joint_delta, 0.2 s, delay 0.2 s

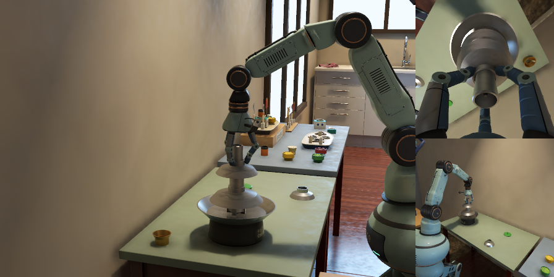R joints 8 12 97 2 60 -5, 457 -60 251, 1 1 -100, 100 -6 1, 42, tips 0 -28 146, 26 15 147, -25 15 147. Torso joints 187. Base. Camera 616 1469 650, -4 -98 -21, -100 4 0

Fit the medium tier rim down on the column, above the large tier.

R499518522501459499485t500510496i484493494m516493494 B500500500
